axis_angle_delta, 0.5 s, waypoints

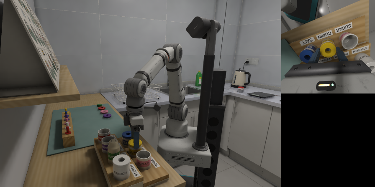R 233 471 84, 1 2 -100, -39 92 1, 54. Base. Camera 84 1053 435, 20 -95 -24, -98 -21 0

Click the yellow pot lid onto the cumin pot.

position: 0.0 0.0 1.1; rotation: -0.86 0.52 0.01 0.8; gripper: 4.5
base: 0.0 0.0 0.0
